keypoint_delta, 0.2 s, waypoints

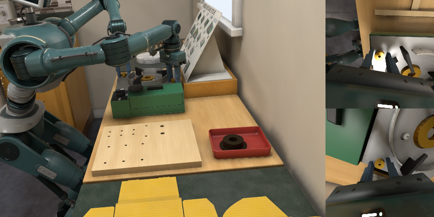R 12 426 1205, 0 100 0, -63 0 77, 35. L -210 427 1336, 0 100 0, 99 0 -17, 35. Base. Camera 506, -3 41 91, 100 8 0

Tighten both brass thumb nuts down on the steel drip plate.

R500501500501500501497500498 L499500500500500504499500499 B500500500
